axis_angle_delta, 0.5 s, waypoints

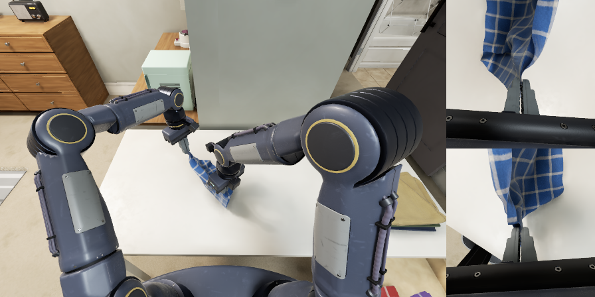R 406 -2 964, 8 8 -99, 68 -74 0, 2. L 569 146 981, -9 -10 -99, -74 68 0, 2. Base. Head 0 49. Camera 52 1 1577, 66 0 -75, 0 -100 0

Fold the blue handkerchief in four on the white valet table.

right position: 4.3 -3.3 4.9; rotation: 0.06 -0.19 0.98 11.3; gripper: 0.0
left position: 1.7 0.1 3.2; rotation: -0.02 -0.09 1.00 6.5; gripper: 0.0
base: 0.0 0.0 0.0
